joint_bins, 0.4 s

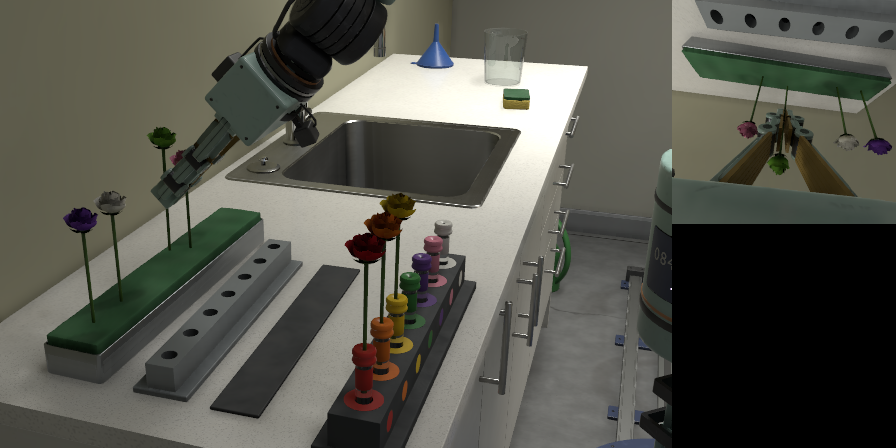R joints -8 40 100 -79 33 117, 987 -49 165, 52 -47 -71, 67 74 0, 2. Torso joints 148. Base. Camera 1194 1057 562, -35 -86 -38, -93 37 0

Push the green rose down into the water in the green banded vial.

111 112 143 138 139 131 0 128 128 128 128
